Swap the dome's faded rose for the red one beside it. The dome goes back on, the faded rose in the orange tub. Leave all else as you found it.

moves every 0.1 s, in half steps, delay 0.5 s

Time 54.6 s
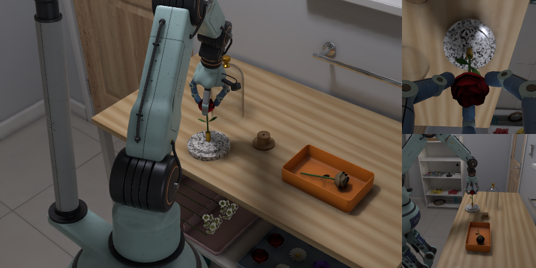C537 R496745606488599511408493461044t500471646i527516646m474514647e489630534

R501480499t500499500i501501500m499501500
R501464499t500497500i503502500m497502500
R504442501500498500500t500495500i504503500m496502500
R508426509501494499500t500482500i515508500m485509500
R514432526504486496500t500473500i523513500m477514500
R519452545506482494500t500467500i530517500m470518499
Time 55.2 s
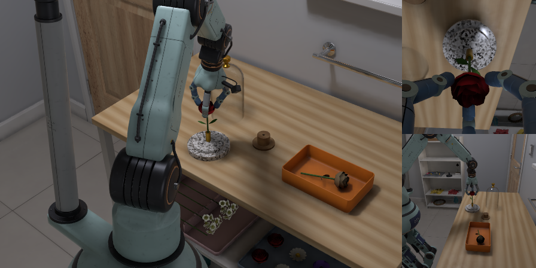C537 R496746606488599511408493461045t500470646i527516646m474515647e488630534

R527470568506478492500t500464500i531518500m471517500
R533484582507474490500t500476500
R533492588510474490500t500489500i511506499m487507499
R534492590510476490500t500496499
R533490585509482492500
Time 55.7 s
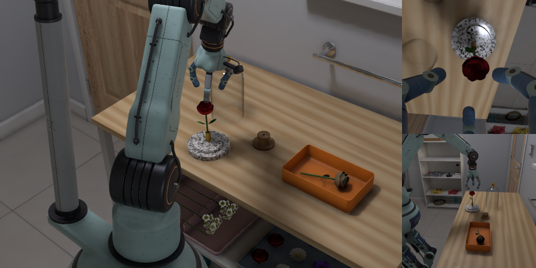C537 R499729610489599513411496454087t500448647i545526647m456525648e487626529

R530492580506486494500t500498499
R525494563t500501500
R516498543503498497500t500501500
R507498521
hold
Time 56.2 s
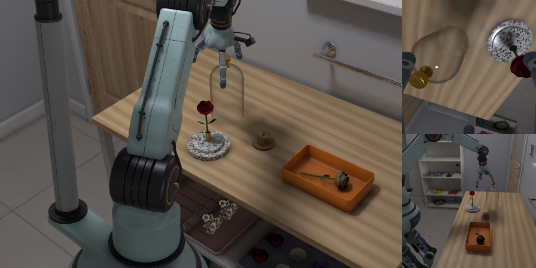C537 R508724633494598517424507435142t500418647i571541647m429541647e490640544

hold
hold
R501522504t500505500i496498500m505498500
R501544504
R500560506t500505500i496498500m504498500
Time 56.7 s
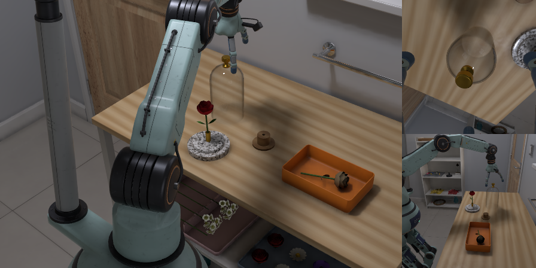C537 R512723645495598519428510432142t500418646i571541647m429541646e492650551

R500566506t500504500i496498500m504498500
R500570506i496498500m504497500
R500564506t500503500i496498500
R499550504t500503500i497498500m504498500
R497538503t500503500i497498500m504498500
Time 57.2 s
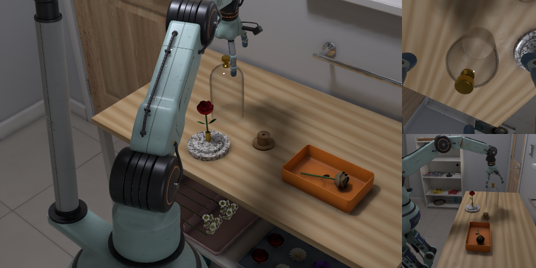C537 R512729646496598519428510432139t500423647i567539647m434539647e492653553

R499526501t500503500i497498500m504498500
R500520500t500503500i497498500m504498500
R500512500t500503500i497498500m504498500
Rt500503500i497498500m504498500
Rt500503500i497498500m504497500
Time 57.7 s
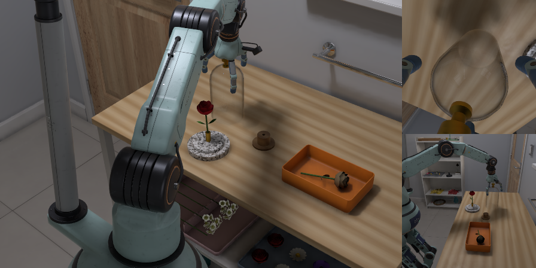C537 R512746648496598519428510432126t500428647i561536647m439535647e493659556

Rt500503500i497498500m504497500
Rt500503500i496498500m504497500
Rt500498500i496498500m499500500
Ri496498500m499500500
Ri496498500
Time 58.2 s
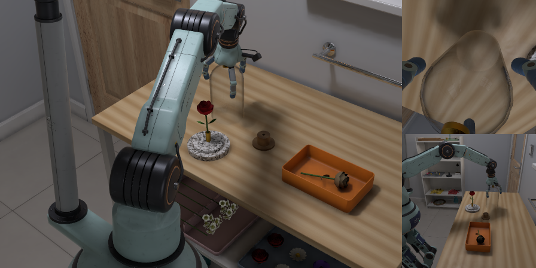C537 R512749648496598519428510432115t500433647i557533647m445532647e493661557

Ri496498500
Rt500504500i499499500m502499500
Rt500511500i491495500m510494501
Rt500520500i480488499m522487500
Rt500526499i468481495m533481496
Rt500526499i466480494m535480495
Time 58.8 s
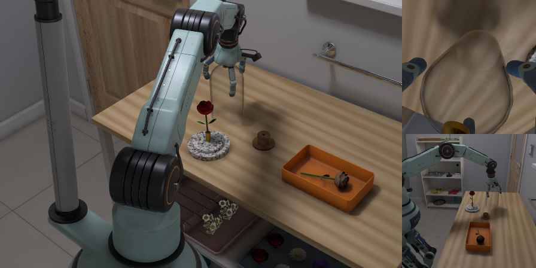C537 R512749648496598519428510432111t500433647i551530647m445532646e493661557

R501500501t500526498
hold
hold
hold
hold
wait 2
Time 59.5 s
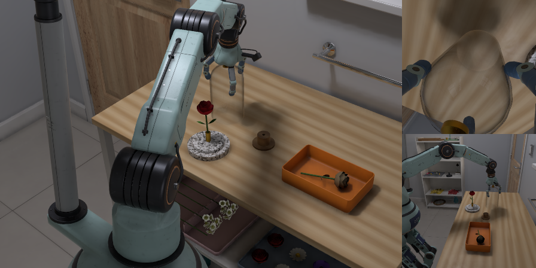C537 R512749648496598520428510432103t500439647i550529647m448530647e493661556

R500484500
R499464499
R497436494
R497414491
R496398490
R494392489
R493396482499498501500
R489402469
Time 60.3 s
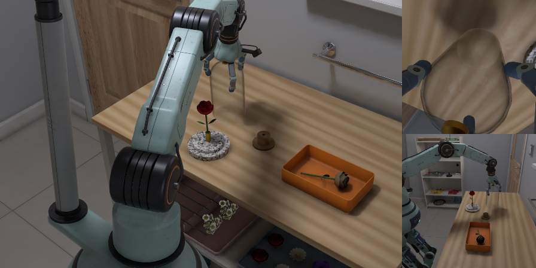C537 R512742648496598520427510432102t500439647i549529647m449529647e493657555

R481410452500498500500
R475426437
R471444422500498500500m532483495
R470466418
R474482433
